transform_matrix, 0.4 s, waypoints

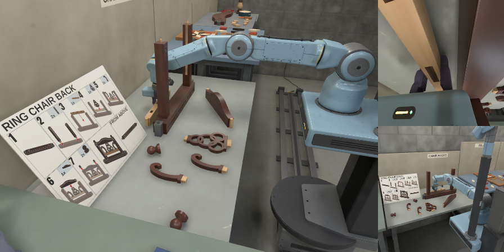R 776 71 21, 0 -1 -100, -100 -5 0, 23. Base. Camera 386 1045 573, 22 -82 -53, -96 -27 1
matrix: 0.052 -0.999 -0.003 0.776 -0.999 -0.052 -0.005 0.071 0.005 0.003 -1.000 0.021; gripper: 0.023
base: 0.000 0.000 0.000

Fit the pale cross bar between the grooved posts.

matrix: -0.348 -0.938 0.004 0.765 -0.938 0.348 0.003 0.065 -0.004 -0.003 -1.000 0.103; gripper: 0.000
